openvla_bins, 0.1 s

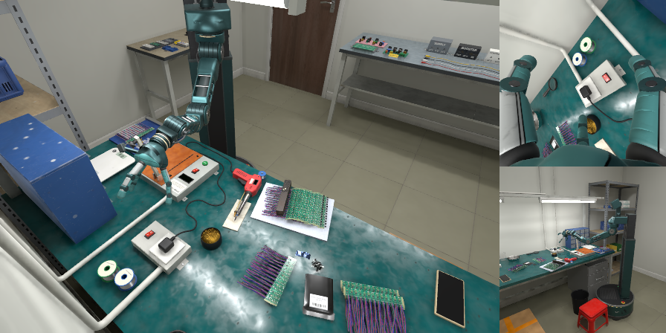R -333 84 823, -28 96 -2, 25 10 96, 148, tips 0 -84 153, 73 42 153, -73 42 153. Base. Camera 1560, 0 -75 -66

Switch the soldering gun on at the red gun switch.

128 134 133 128 128 128 255 128 128 128 128 128 128 128 128 128 128 128 128
